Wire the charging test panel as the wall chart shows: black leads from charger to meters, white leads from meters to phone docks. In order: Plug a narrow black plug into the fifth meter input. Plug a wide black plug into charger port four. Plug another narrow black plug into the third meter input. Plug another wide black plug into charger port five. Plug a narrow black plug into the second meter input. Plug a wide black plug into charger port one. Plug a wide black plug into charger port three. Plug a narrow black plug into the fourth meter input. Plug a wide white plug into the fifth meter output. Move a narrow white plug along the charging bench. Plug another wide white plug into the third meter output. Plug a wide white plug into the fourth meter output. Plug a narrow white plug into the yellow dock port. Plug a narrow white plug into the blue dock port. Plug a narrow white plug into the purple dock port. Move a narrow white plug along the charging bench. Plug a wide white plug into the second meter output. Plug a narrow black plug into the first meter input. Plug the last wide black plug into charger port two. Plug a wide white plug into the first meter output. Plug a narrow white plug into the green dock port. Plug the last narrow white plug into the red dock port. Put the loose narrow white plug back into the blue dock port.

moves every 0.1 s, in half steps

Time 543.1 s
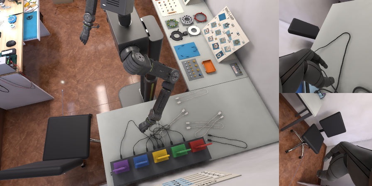C568 R383765474457590504489500401015t513520605i513559605m506537562r492534555l482533550e428669536 L504811301513594469597495525016t513480605i513441605m505464562r492466555l482467550e546729376

L578498607546494516500
L580498607546494516500
L580498607546494517500
L578502605544496518500
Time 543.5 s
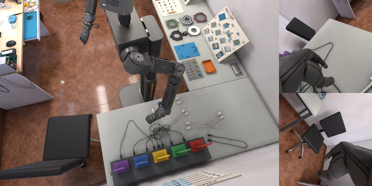C568 R382765474457590504489500401015t513520605i513559605m506537562r492534555l482533550e428669536 L517811320505600494596497527016t513480605i513441605m505464562r492466555l482467550e553719381

L566514589542496516500
L552530567538496515500
L532544539531496510500
L515550515522496508500
